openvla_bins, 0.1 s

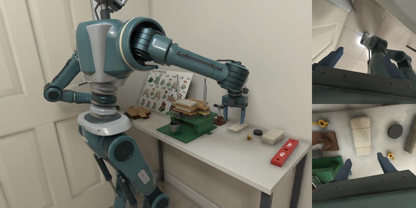R 389 77 1005, 6 95 29, 74 15 -66, 72. L -264 172 1253, 11 97 20, 82 3 -57, 110. Base. Camera 1239, -7 -95 -30

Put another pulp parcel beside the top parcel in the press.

129 128 129 126 104 120 166 128 128 128 128 128 128 255 128 128 128
